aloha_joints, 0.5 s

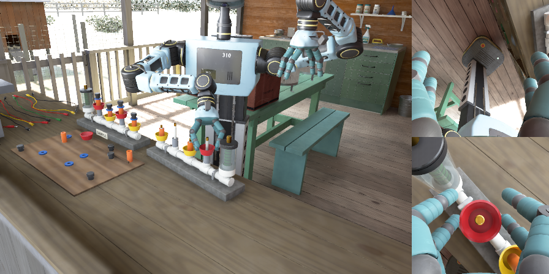R joints 76 14 -86 103 -141 78 -20, 508 81 1021, 61 24 -76, 37 -93 0, 49, tips 18 -33 131, 19 32 131, -19 33 132, -19 -33 132. L joints 160 72 -123 110 -59 115 -11, 349 341 1254, 0 0 -100, 64 -77 0, 112, tips 19 66 131, 19 -66 131, -19 -66 131, -19 66 131. Torso joints 750. Base. Camera 1413 355 1465, -88 -27 -40, -31 95 3
[2.795, 1.257, -2.154, 1.924, -1.033, 2.007, -0.193, 1.00, 0.019, 0.066, 0.131, 0.019, -0.066, 0.131, -0.019, -0.066, 0.131, -0.019, 0.066, 0.131, 1.330, 0.247, -1.496, 1.804, -2.454, 1.363, -0.356, 0.44, 0.018, -0.033, 0.131, 0.019, 0.032, 0.131, -0.019, 0.033, 0.132, -0.019, -0.033, 0.132, 0.750, 0.000, 0.000, 0.000]

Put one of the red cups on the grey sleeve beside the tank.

[2.795, 1.257, -2.154, 1.924, -1.033, 2.007, -0.193, 1.00, 0.019, 0.066, 0.131, 0.019, -0.066, 0.131, -0.019, -0.066, 0.131, -0.019, 0.066, 0.131, 1.325, 0.249, -1.502, 1.804, -2.460, 1.358, -0.352, 0.44, 0.018, -0.033, 0.131, 0.019, 0.033, 0.131, -0.019, 0.031, 0.131, -0.019, -0.031, 0.131, 0.750, 0.000, 0.000, 0.000]
